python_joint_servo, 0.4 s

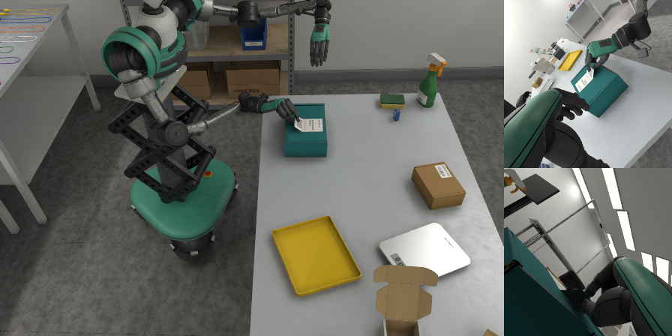R joints 32 12 -60 89 -69 -70 77, 587 -34 840, 79 -34 -51, 57 7 82, 0, tips 16 43 123, 17 52 124, 7 45 63, -10 43 56, -22 42 51. L joints 67 37 -29 56 93 -96 -83, 597 278 925, 9 -17 -98, -1 98 -17, 84, tips 15 3 125, 21 -96 126, 4 -96 125, -13 -96 122, -27 -96 107. Torso joints 226. Base. Camera 895 -1363 1917, -25 67 -70, 95 30 -6
right.servo_j([0.554, 0.215, -1.041, 1.547, -1.200, -1.221, 1.341])
right.gripper.move(0.000)
right.move_thumb(0.016, 0.043, 0.123)
right.move_index(0.017, 0.052, 0.124)
right.move_middle(0.007, 0.045, 0.063)
right.move_ring(-0.010, 0.043, 0.056)
right.move_little(-0.022, 0.042, 0.051)
left.servo_j([1.164, 0.646, -0.505, 0.969, 1.617, -1.679, -1.445])
left.gripper.move(0.084)
left.move_thumb(0.015, 0.003, 0.125)
left.move_index(0.021, -0.096, 0.126)
left.move_middle(0.004, -0.096, 0.125)
left.move_ring(-0.013, -0.096, 0.122)
left.move_little(-0.027, -0.096, 0.107)
torso.move(0.226)
base.move(0.000, 0.000, 0.000)

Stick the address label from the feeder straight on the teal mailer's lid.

right.servo_j([0.578, 0.185, -0.944, 1.642, -0.847, -1.234, 0.931])
right.move_thumb(0.016, 0.042, 0.123)
right.move_index(0.017, 0.053, 0.124)
right.move_little(-0.021, 0.041, 0.052)
left.servo_j([1.167, 0.645, -0.506, 0.966, 1.616, -1.681, -1.445])
left.move_index(0.020, -0.095, 0.126)
left.move_little(-0.028, -0.097, 0.106)
